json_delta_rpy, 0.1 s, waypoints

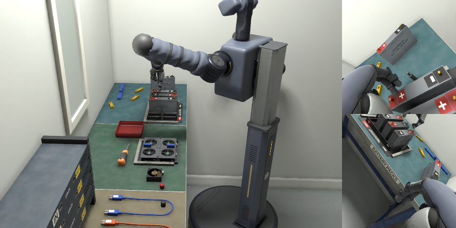R 317 -298 149, -1 0 -100, 51 86 -1, 60, tips 15 10 124, 24 84 125, 6 85 125, -10 40 66, -21 39 60. L 457 130 142, 0 1 -100, -67 74 1, 52, tips 15 -15 124, 22 -89 125, 8 -75 125, -10 -41 66, -21 -39 59. Base. Camera -726 1513 874, 56 -70 -45, -78 -63 0

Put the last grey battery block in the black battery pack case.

{"right": {"position": {"x": 55.4, "y": 40.7, "z": -0.8}, "rotation": {"roll": 0.2, "pitch": -0.5, "yaw": -17.7}, "grip": 0.63, "thumb": {"thumb_x": 0.1, "thumb_y": -0.3, "thumb_z": 0.0}, "index": {"index_x": 0.0, "index_y": 0.2, "index_z": 0.0}, "middle": {"middle_x": 0.0, "middle_y": -0.4, "middle_z": 0.1}, "ring": {"ring_x": -0.2, "ring_y": 0.5, "ring_z": -0.6}, "little": {"little_x": 0.5, "little_y": -0.1, "little_z": -0.7}}, "left": {"position": {"x": -13.0, "y": 97.3, "z": 3.2}, "rotation": {"roll": -0.3, "pitch": 0.3, "yaw": 11.4}, "grip": 0.44, "thumb": {"thumb_x": 0.0, "thumb_y": -3.1, "thumb_z": 0.1}, "index": {"index_x": 1.1, "index_y": 12.6, "index_z": 0.6}, "middle": {"middle_x": -1.6, "middle_y": 0.0, "middle_z": -0.3}, "ring": {"ring_x": 0.0, "ring_y": -0.1, "ring_z": 0.2}, "little": {"little_x": -0.4, "little_y": 0.0, "little_z": -0.1}}, "base": {"forward": -0.1, "left": 0.0, "turn_left": 0.0}}
